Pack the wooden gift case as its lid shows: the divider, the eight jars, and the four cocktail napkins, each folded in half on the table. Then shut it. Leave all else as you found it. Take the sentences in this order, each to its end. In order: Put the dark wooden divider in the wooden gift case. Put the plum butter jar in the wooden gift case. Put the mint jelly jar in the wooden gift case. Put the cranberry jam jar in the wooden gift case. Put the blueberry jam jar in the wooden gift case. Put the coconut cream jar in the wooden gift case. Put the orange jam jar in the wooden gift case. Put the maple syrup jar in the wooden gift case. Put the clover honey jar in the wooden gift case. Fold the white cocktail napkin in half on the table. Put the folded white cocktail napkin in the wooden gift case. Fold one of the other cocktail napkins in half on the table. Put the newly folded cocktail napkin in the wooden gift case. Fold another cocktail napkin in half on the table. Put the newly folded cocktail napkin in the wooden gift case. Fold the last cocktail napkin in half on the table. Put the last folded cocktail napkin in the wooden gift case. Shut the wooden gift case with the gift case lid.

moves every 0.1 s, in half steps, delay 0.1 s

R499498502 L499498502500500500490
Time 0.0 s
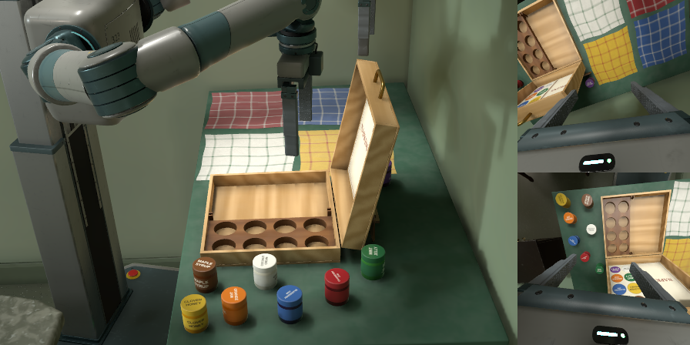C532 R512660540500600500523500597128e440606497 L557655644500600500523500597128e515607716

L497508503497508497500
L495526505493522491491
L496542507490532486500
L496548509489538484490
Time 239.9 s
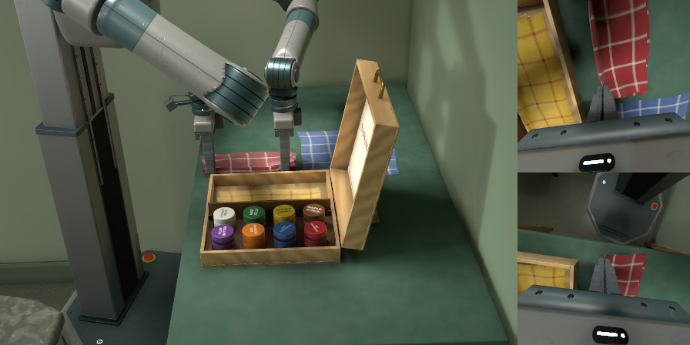C532 R457736637500600500500500600002e482645560 L506736637500600500501500600002e520645717

R498454507 L498454507
R498452507 L498452509e515468508
R498452509 L500450508
R500452508 L500452506
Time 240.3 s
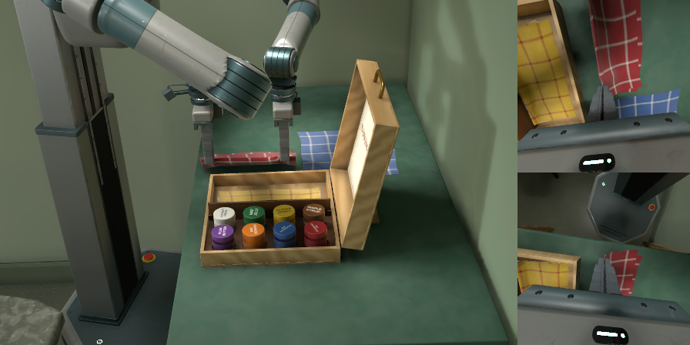C532 R456728638500600500500500600002e484641561 L505728638500600500501500600002e522641718

R500454506 L499454504
R503454503 L501454504
R505456503 L503454503
R504456501 L505454503
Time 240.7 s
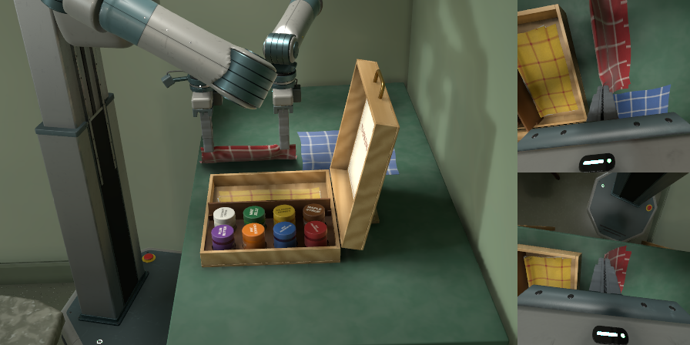C532 R457720639500600500500500600002e486637562 L506720638500600500501500600002e524636719

R505456503 L507456502
R505456503 L507458502
R514460498 L516460498
R528464494 L525462493
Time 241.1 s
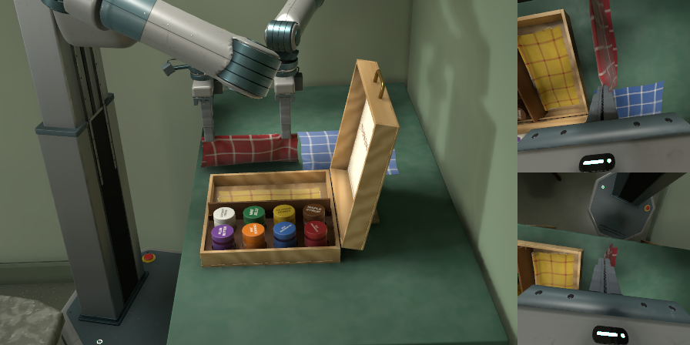C532 R458712639500600500500500600002e489631562 L507713639500600500501500600002e526632720

R534468488e504450478 L535466490
R538470487 L536470488
R534478480 L536478480e506476486
R532488474 L532486472
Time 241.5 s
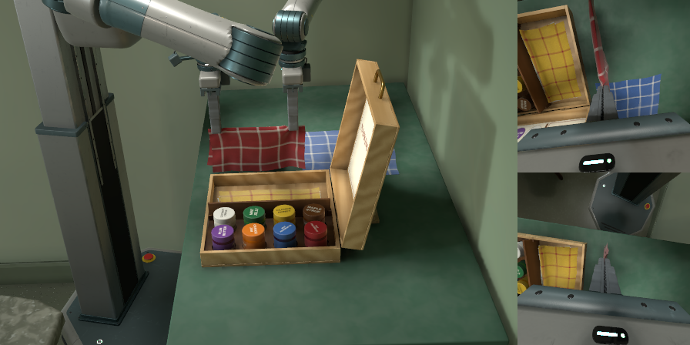C532 R464707637500600500500500600002e490623559 L513707637500600500501500600002e527628720

R533494468 L532494466
R530496467 L530496467
R520498476 L521498478499500498500
R509498489
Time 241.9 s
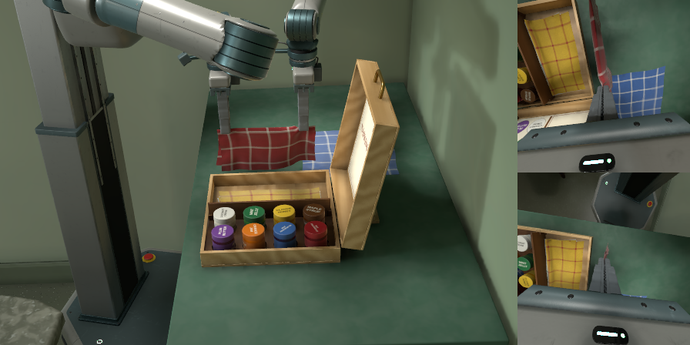C532 R470705632499600500500500600002e487618552 L519705632499600500501500600002e527625715

L502498499
R499498502499500498500
hold
hold
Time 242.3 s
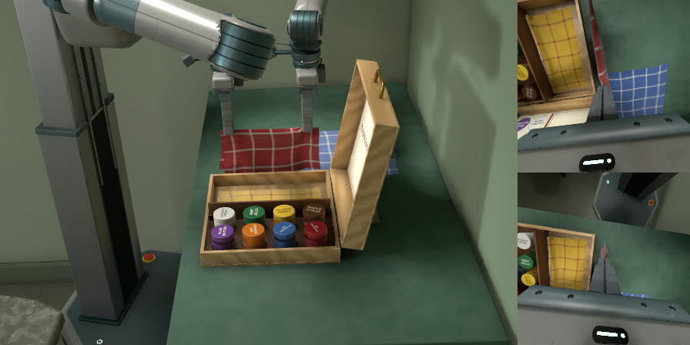C532 R471705631500600500501500600002e486618551 L520705630500600500500500600002e527625714

hold
hold
hold
hold
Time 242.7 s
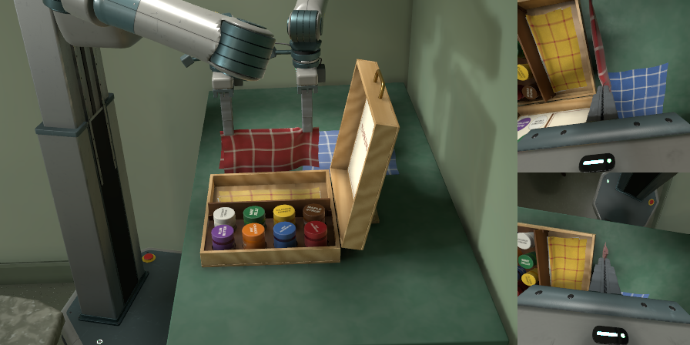C532 R471705631500600500501500600002e486618551 L520705630500600500501500600002e527625714

hold
hold
hold
hold
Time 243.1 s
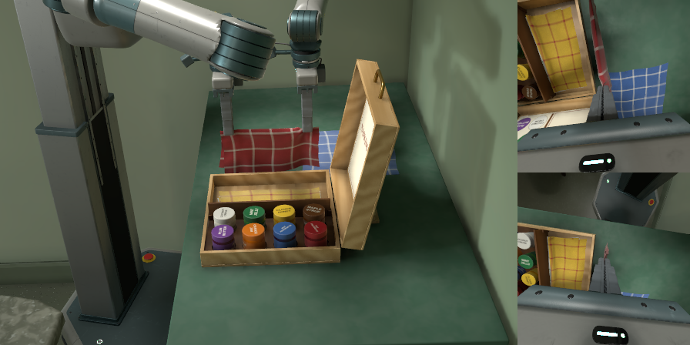C532 R471705631500600500501500600002e486618551 L520705630500600500501500600002e527625714

hold
hold
hold
hold
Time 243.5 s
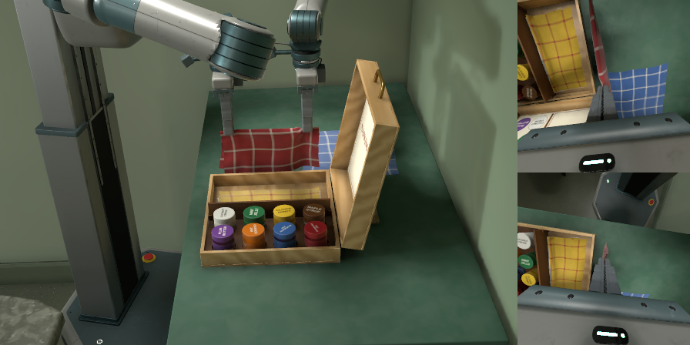C532 R471705631500600500501500600002e486618551 L520705630500600500501500600002e527625714

hold
hold
hold
hold
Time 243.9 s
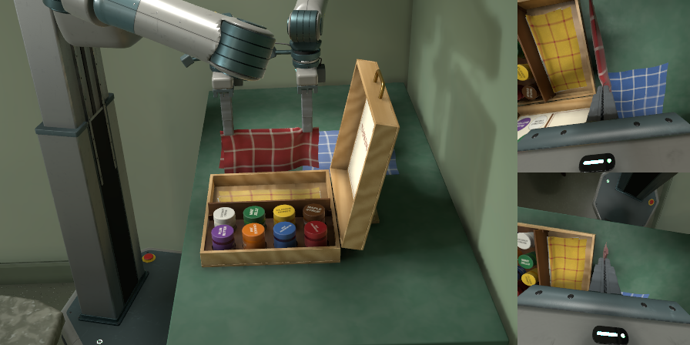C532 R471705631500600500501500600002e486618551 L520705630500600500501500600002e527625714

hold
hold
hold
hold
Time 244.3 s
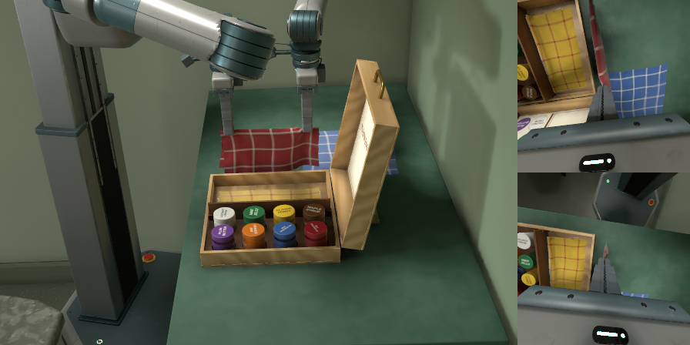C532 R471705631500600500501500600002e486618551 L520705630500600500501500600002e527625714

hold
hold
hold
hold
R498504484 L498504484
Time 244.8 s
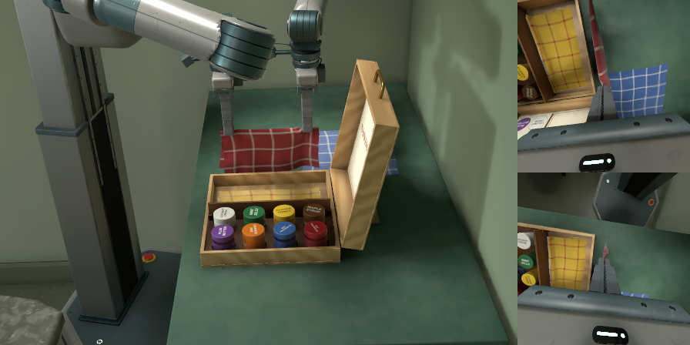C532 R471705631500600500501500600002e486618551 L520705630500600500501500600002e527625714

R497510468 L497508468
R497514453 L497512453
R496514449 L497514451
R497516453 L497518453
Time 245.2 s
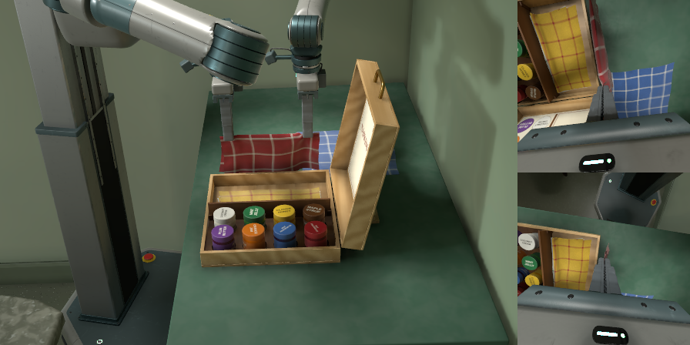C532 R471707625500600500501500600002e483618546 L520707625500600500501500600002e527626709

R497520461 L497520459
R499522465 L498522463
R499524465 L499522465
R498522463 L499522465
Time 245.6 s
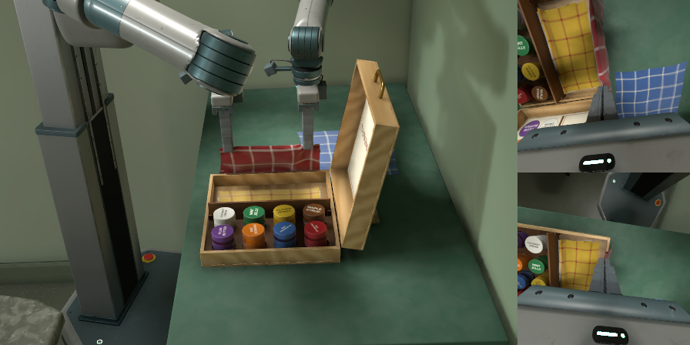C532 R471711618500600500500500600002e477619538 L520711617500600500501500600002e525629701

R496522464 L499522465
R497522466e474498472 L499522467
R498522471 L498520471
R499520475 L499518473
